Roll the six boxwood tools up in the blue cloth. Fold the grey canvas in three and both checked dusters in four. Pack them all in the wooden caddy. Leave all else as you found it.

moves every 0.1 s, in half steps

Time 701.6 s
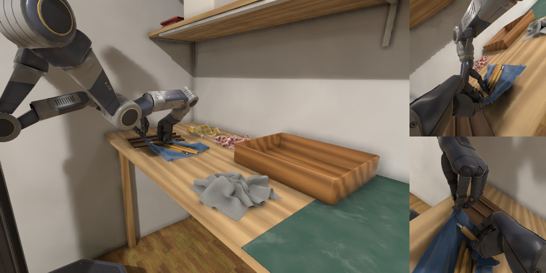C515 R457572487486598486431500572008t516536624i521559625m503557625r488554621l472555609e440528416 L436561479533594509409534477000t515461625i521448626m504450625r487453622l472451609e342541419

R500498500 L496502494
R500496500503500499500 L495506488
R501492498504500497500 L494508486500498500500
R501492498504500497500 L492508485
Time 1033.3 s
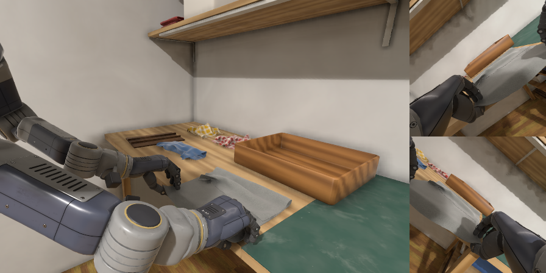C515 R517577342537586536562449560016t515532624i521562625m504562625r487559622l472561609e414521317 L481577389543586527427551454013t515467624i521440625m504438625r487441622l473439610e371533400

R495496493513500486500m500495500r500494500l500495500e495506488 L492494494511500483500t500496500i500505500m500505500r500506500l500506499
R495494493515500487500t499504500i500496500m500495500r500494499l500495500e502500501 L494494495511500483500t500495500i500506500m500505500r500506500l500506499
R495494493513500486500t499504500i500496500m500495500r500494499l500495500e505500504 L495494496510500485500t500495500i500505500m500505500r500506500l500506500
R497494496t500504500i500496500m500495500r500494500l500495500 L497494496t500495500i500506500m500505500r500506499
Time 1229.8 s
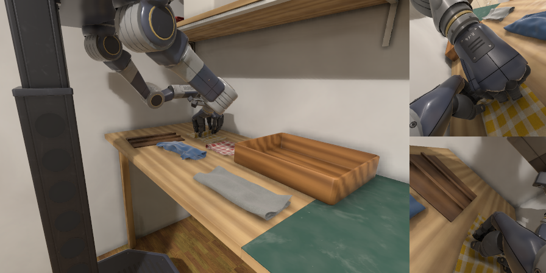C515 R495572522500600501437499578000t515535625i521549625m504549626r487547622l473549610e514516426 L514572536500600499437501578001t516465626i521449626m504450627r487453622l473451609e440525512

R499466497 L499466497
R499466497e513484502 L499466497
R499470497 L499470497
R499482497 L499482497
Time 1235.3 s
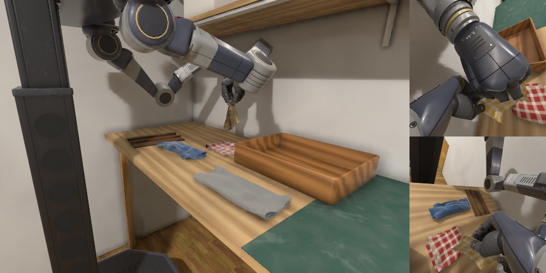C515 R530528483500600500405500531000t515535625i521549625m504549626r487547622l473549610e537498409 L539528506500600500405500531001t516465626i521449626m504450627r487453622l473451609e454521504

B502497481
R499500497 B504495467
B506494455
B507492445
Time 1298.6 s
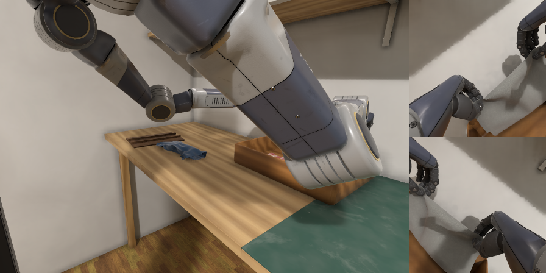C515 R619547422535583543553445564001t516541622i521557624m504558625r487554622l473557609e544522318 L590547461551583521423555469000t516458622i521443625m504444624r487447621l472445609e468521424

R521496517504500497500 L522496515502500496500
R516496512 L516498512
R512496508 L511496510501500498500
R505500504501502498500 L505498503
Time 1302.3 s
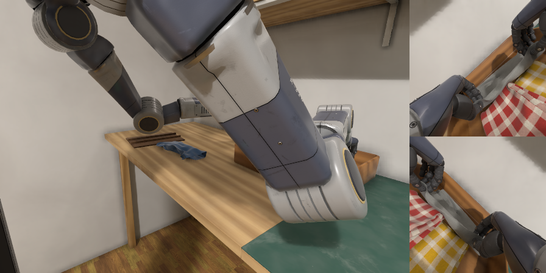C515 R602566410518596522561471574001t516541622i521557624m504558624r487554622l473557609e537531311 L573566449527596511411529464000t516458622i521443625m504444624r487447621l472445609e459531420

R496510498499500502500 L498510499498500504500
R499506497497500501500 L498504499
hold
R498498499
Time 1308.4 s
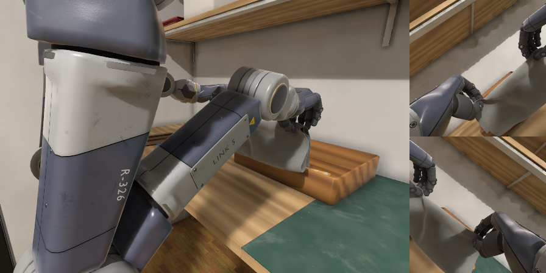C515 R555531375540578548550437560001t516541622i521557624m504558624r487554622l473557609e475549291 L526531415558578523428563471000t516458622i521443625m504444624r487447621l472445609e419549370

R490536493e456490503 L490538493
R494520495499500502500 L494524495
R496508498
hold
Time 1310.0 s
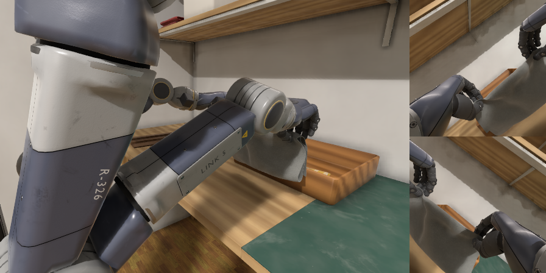C515 R554535374539579547551438560001t516541622i521557624m504558624r487554622l473557609e469548291 L525535414557579523427562470000t516458622i521443625m504444624r487447621l472445609e416548364

R496514503 L496514503501500503500
R494530508497500501500 L497530507
R493540510 L495540511499500502500
R495542511497500501500 L492544512498500504500
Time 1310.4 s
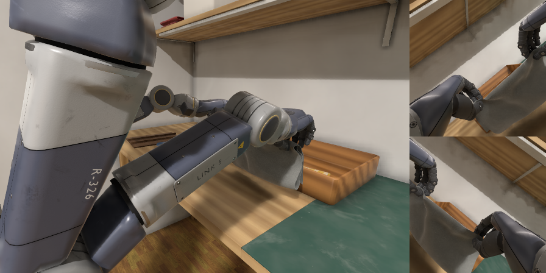C515 R553542376539580546551440561001t516541622i521557624m504558624r487554622l473557609e466547291 L525542416556580523426560470000t516458622i521443625m504444624r487447621l472445609e415547362

R494540508496500503500 L494540508498500504500
R493534505496500503500 L494534504498500504500
R488528501496500503500 L487528500498498504500
R482520496496500503500 L482520496498498504500
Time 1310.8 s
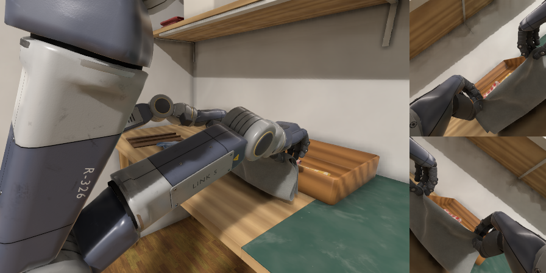C515 R551549377537582544552443563001t516541622i521557624m504558624r487554622l473557609e464546290 L522549417553582522424558469000t516458622i521443625m504444624r487447621l472445609e413546359

R476518490496500505500 L478518491497500505500
R475518488496500505500 L477518489497500507500
R476520486493500505500 L476520486497500510500e491488473
R475520483492500507500 L475520483497500510500e492486471
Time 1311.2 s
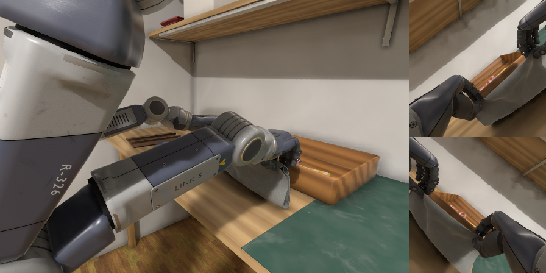C515 R547553375534585541554447565001t516541622i521557624m504558624r487554622l473557609e458544289 L518553415549585520422553468000t516458622i521443625m504444624r487447621l472445609e411544355

R474520481491500509500 L474520481495500511500
R474520481489500508500 L475520479494500513500
R476522481489500508500 L477522480496500513500
R478524485488500510500 L477524482496500513500
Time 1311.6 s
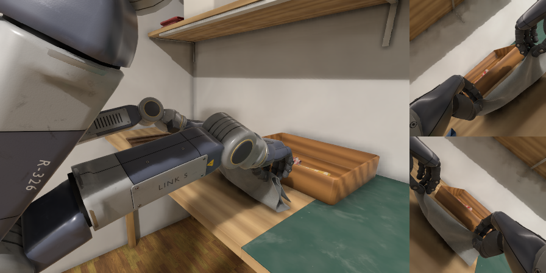C515 R541558371529589534558455568001t516541622i521557624m504558624r487554622l473557609e453541288 L512558410541589517417545466000t516458622i521443625m504444624r487447621l472445609e409541350

R480526486488500510500 L478526485493500514500
R480526486488500510500 L482526487493500514500
R484526488487500509500 L486526489495500515500
R486524491489500508500e507504495 L487526489496500513500
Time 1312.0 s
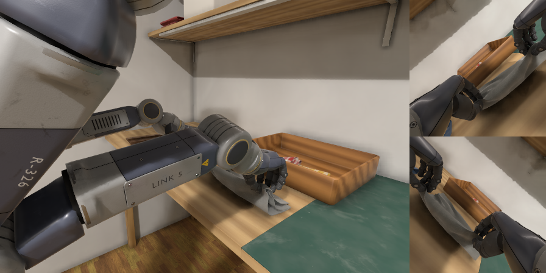C515 R537564368522594526561466572001t516541622i521557624m504558624r487554622l473557609e451540289 L508564407531594513413534464000t516458622i521443625m504444624r487447621l472445609e408540348

R492524494491500509500 L490526493495500511500
R494524495492500507500 L494524495495500511500
R495522497493500505500 L497520496498500508500
R495516497494500504500 L497516496497500505500
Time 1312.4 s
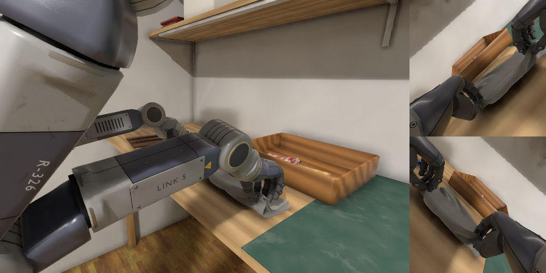C515 R535570367517597520562474574001t516541622i521557624m504558624r487554622l473557609e453541288 L507570406524597510411526463000t516458622i521443625m504444624r487447621l472445609e409541348

R496508498
R498502499 L498500499
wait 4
R500500500 L500500500
L502500501
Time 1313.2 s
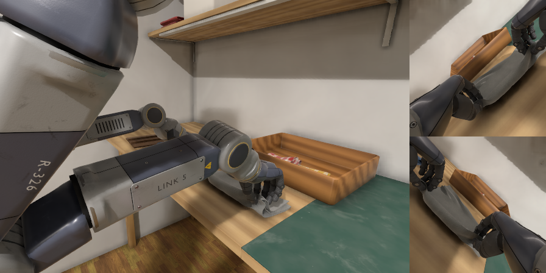C515 R535571366516597518562476574001t516541622i521557624m504558624r487554622l473557609e453541288 L506571406523597509410524463000t516458622i521443625m504444624r487447621l472445609e409541348

R500500500
R500500500
L498500499
hold
Rt500504499i499497499r500501500 Lt500495499m500501500r500499500l500499500
Rt500499501i499500500m500501500r500504500l499504500 Lt500502500i500500499m500498500r500496500l500496500
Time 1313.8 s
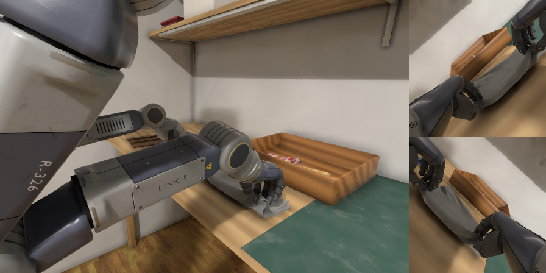C515 R535571367516597519562476574002t516541622i521557624m504558624r487555622l473557609e453541289 L506571406523597509410524463000t516458622i521443625m504443625r487446621l472445609e410541348

Rt499492502i500504501m500504501r500507500l500506500 Lt500508502i500496501m500495501r500492500l501494500
Rt500490502i500505501m500505501r500507500l500506500 Lt499511502i500495501m500495501r500491500l501493500
Rt500491502l500505500 Li500495501r500494500l500494500
Rt500496501
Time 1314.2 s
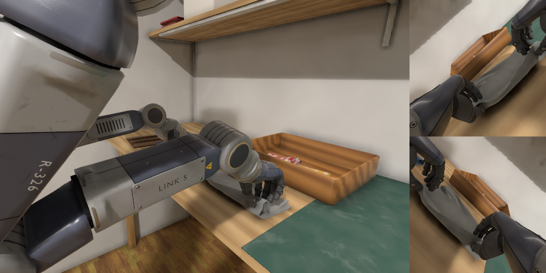C515 R535571367516597518562476574016t515532624i521562625m504562625r487562622l473564609e453541289 L506571406523597509410524463014t515468624i521438625m504438626r487437621l473437609e410541348

Lt500502500
Ll500499500
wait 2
Rt500494500i500506500m500506500r500506500l500506500 Lt500506500i500494500m500494500r500494500l500494500
L498498499
R497496496 L497496496
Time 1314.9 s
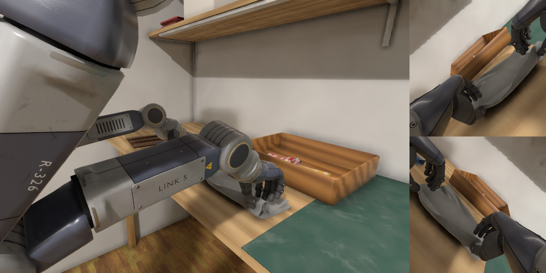C515 R535571367516597518562476574025t515527625i521567625m504567625r487567622l472569609e453541289 L506571406523597509410524463024t515473624i521433625m504434626r487433621l472431610e410541348

L497496496
R496494498t500494500i500506500m500506500r500507500l500506500 L496494498t500507500i500494500m500493500r500493500l500493500
R496490498t500494500l500506500 L496490498
R496486498 L497486496r500495500
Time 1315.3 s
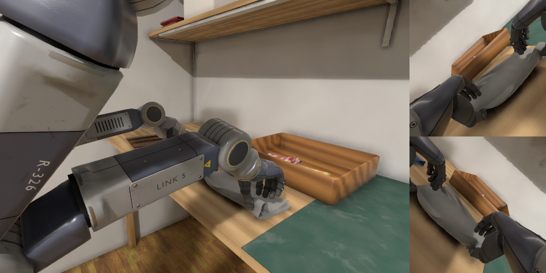C515 R534570366516597518562476574036t515522625i521572625m504573626r487573622l472575609e452541288 L506570406523597509410525463036t515479624i521428625m504427626r487427622l472425610e409541348

R496482498 L497484496
R498480499t500497500i500503500m500503500r500502500l500503500 L498480499t500502500i500497500m500498500r500498500l500498500
R501474498 L500474500
R504466502499500502500 L505466503501502503500
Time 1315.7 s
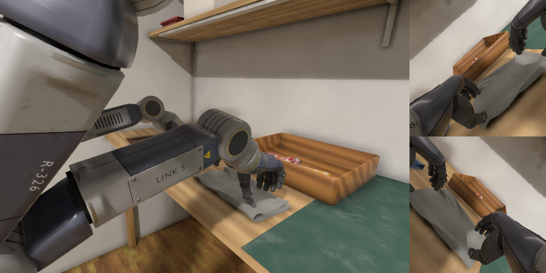C515 R534565366516597518562476574043t515518625i521576625m504576626r487576622l472578609e453541289 L506565405523597509410525463042t515482624i521424625m504424626r487424621l472422610e410541349

R508456506498498504500 L508456506498500504500e525520532
R511454510496498503500 L510456507498500504500
R510460507496500503500 L508460506498500504500
R505472503 L505472504498500504500
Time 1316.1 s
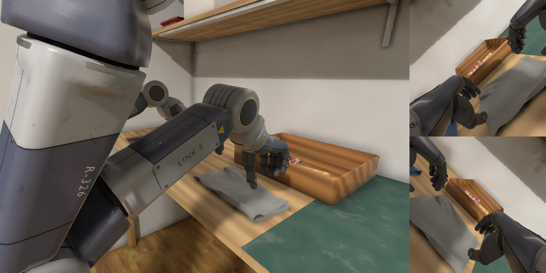C515 R536556368514598516562478575044t515518625i521576625m504577626r487576622l472579609e465546290 L508556407520598508410522463043t515482624i521424625m504424626r487423621l472422610e415546357

L501486503
R497496501
R498498499500500500500
hold
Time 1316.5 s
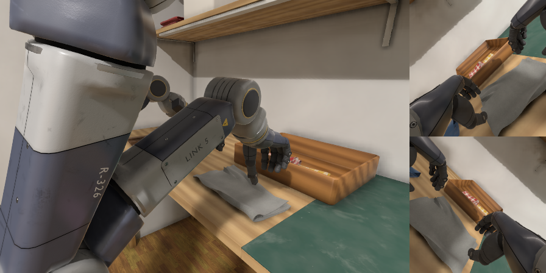C515 R537554368514598516563479575044t515518625i521576625m504577626r487576622l472579609e467547291 L508555407519598508409521463043t515482624i521424625m504424626r487423621l472422610e416547360

hold
R488508501t500506500i500495500m500494500r500494500l500496500 L492508498501502498500t500495500i500505500m500506500r500505500l500504500
R479518503500498500500 L485518499501504498500
R469524505501498498500t500506500i500495500m500494500r500494500l500496500 L479522498501506498500t500495500i500505500m500506500r500505500
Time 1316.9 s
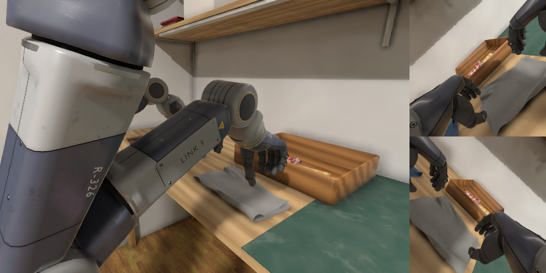C515 R535557368513598516562479575036t515522625i521573625m504572626r487572622l472576609e464546290 L507557407520598508409521464036t515479624i521427625m504428626r487427621l472425610e415546357

R466526506501498498500t500501500i500499500m500499500r500497500l500495500 L476526499501508498500t500496500i500505500m500503500r500504500l500504500
R467530504501498498500t500505499i500497499m500498499 L474530499501508498500i500502499m500502499l500504500
R470530503503498499500t500502500i500497500m500497500r500499500l500498500 L476530499501506498500i500503500m500501500r500502500l500502500
R475528501t500503500i500498500m500498500l500498500 L481528498t500498500m500502500r500501500l500502500
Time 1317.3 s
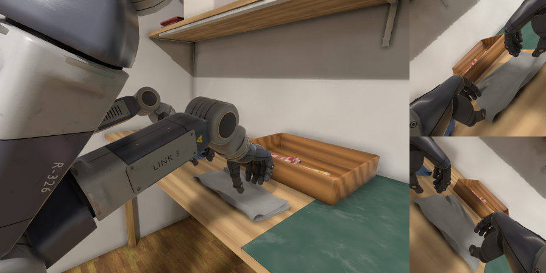C515 R528563370514597518561478576029t515526624i521569625m504569625r487569622l472571609e454541287 L502563407522597507407523470029t515475624i521431625m504432625r487431621l472429610e411542349

R483528498t501507499i500497500m500498500l500499500e471482495 L487526496500502500500t501494499i500504500m500503500
R488526497t500499500i500499500 L491526496t500498500i500501500m500501500
R491526496t500498500 L493526497t500501500i500499500m500499500
R493526497497500501500 L494526495501500503500
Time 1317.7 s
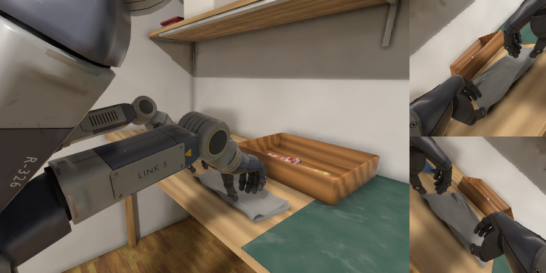C515 R525569369514597518561477576025t515527624i521568625m504568625r487569622l472571609e449538286 L499569406522597507407523470024t515472624i521433625m504433625r487431621l472430610e409539345

R495524496 L495524496
R497518496 L497518496499500502500
R496514498 L497514496
hold
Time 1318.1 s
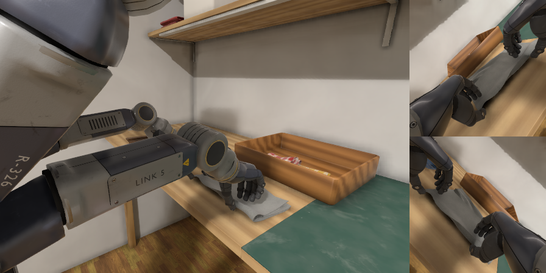C515 R524573369513598517561479576027t515526624i521568625m504567625r487569622l472571609e448537285 L499573406520598506407521470027t515474624i521432625m504432625r487431621l472430610e408539344

L498502499
R501500498
hold
R500500500499500502500 L500498500499500502500
R500500500496498505500 L503500499497500505500
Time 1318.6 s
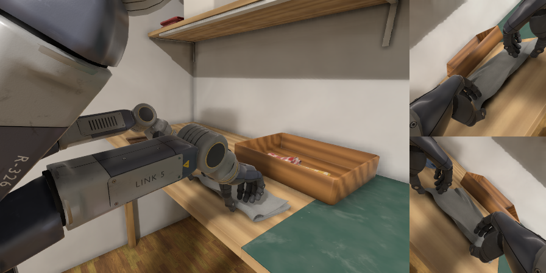C515 R524574368513598516561479576027t515526624i521568625m504567625r487569622l472571609e448537285 L498574406520598506407520470027t515474624i521432625m504432625r487431621l472430610e408539344

R503500499490500506500 L504500497497500510500
R505500498489500508500 L504502495496500513500
R504502497489500508500t500504500i500496500m500496500r500495500l500496500 L504502497496500513500t500497500i500504500m500504500r500504500l500504500
R501502498492500507500t500503500i500499500m500499500l500495500 L503502499497500510500t500496500i500505500m500505500r500505500
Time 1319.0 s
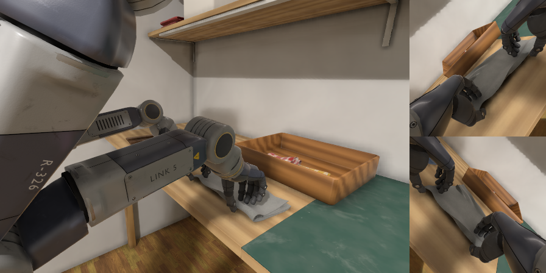C515 R525574368508599509562488578026t515526624i521567625m504567625r487568622l472570609e453541288 L499574405511599503405511470026t515474624i521433625m504433625r487432621l472430610e411542349

R500502500496500505500t500508498i500497499m500498499 Lt500496500
Rt500501500i501500500m500499500r500496500l500496500 L498500499499500502500t500496499m500501499r500506500l500506500
R498500499497500501500t500504499i500497500m500498500r500496500l500496500 L498500499499500502500t500498500i500503500m500503500r500503500l500504500
Rt501507499i500495500m500497500 L500500500499500502500t500497500i500505500m500504500r500504500l501504500
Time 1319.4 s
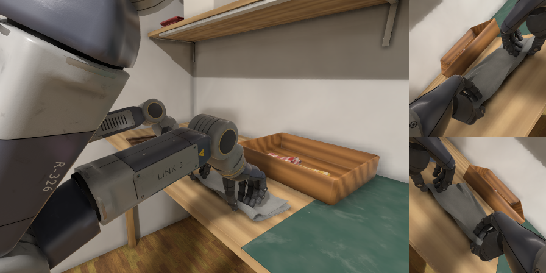C515 R525575368505600506562492578019t515531624i521565625m504564625r487562622l472564609e455542289 L499575405508600502405508470017t515469624i521437625m504437625r487439622l472437610e412542350

Rt501510497i500494498m500497499l500498500 L501500498499500502500
Rt501509497i500495498m500497499r500498500l500498500 Lt500497501
R500498500499500502500t500506498i500496499m500497499r500497500l500497500 Lt500499500r500505500l500506500
Rl500498500 Lt500493498i500504499m500502499r500506500
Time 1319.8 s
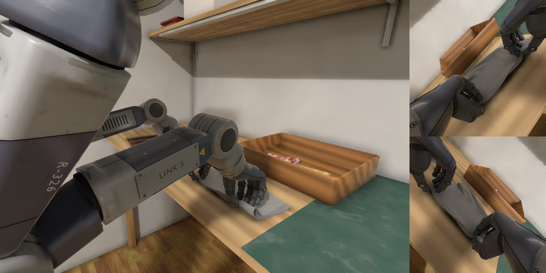C515 R525575368505600506562493578006t516540621i521559623m504562624r487560622l472562609e456542289 L499575405507600502405508470011t515467624i521441625m504441625r487441621l473438610e412543351

Lt501488496i500507498m500505499r500506500l500506500
R498500499i500498500m500499500l500499500 Li500507498
Rt500502500m500498500r500499500
Rl500499500 Lt501494498r500501500l500501499
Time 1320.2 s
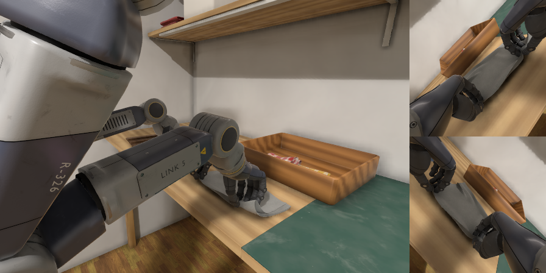C515 R525574368504600505562493578001t516542621i521557624m504559624r487557622l472559609e456543289 L499575405507600502405508470000t516460622i521446624m504445624r487447622l473446609e412543351

Ri500498499r500499500l500499500 Li500505498m500502499r500501500l500501500
Rt500503499i500497499m500498500r500498500l500498500 Ll500501500
Lr500501500l500501500
Lt500494498
hold
hold
Rt500503499i500497499
Rl500499500
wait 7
R498494499503500499500 L498494499501500498500
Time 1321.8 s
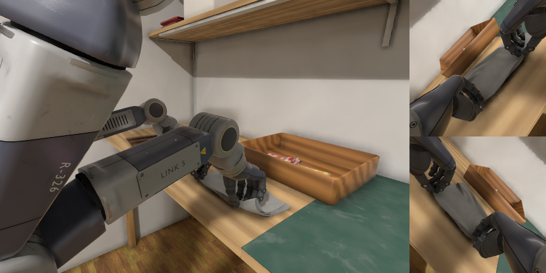C515 R525574368504600506562493578000t517542621i521557624m504558624r487555622l472556609e456543289 L499575405507600502405508470000t516459622i521446624m504446624r487449622l473447609e412543351

R499486497504500495500 L498486499502500496500
R499482497505500494500 L498480499503500495500
R501478498507500495500 L498478499503500493500
R500474500507500495500 L500474500503500490500
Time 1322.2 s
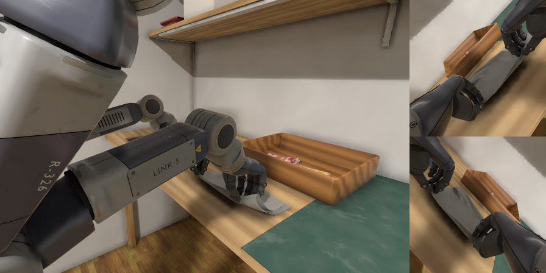C515 R525571368508599510562488578000t516542621i521557624m504558624r487555622l472556609e454541288 L499571405511599504405512470000t516459622i521446624m504446624r487449622l473447609e411542349

R502472501507500495500 L501472503503500490500
R504470502510500494500 L503470504503500488500
R504468502511500492500 L503470504503500488500
R504472502508500493500e489492499 L503472504503500490500
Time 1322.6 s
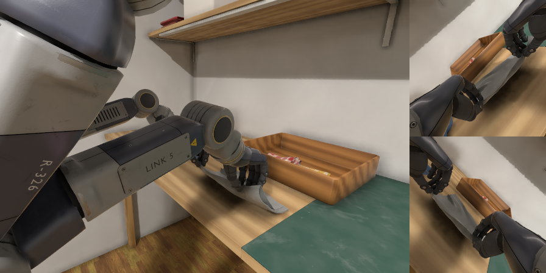C515 R526563369513598517561478576000t516542621i521557624m504558624r487555622l472556609e452540287 L500564406520598506407521470000t516459622i521446624m504446624r487449622l473447609e410541348

R504480502507500495500e493494501 L504478502503500493500
R502488501e496498500 L502488501503500495500
hold
hold
hold
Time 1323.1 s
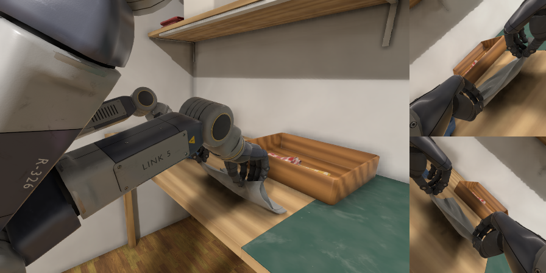C515 R526561369515597519560476576000t516542621i521557624m504558624r487555622l472556609e451540287 L501562406523597507408525471000t516459622i521446624m504446624r487449622l473447609e410541348

R505488503504500497500 L505488504502500496500
R512476508507500495500 L512476508503500493500
R516466512508500493500 L516466512503500490500
R520462514508500493500 L518460513503500488500
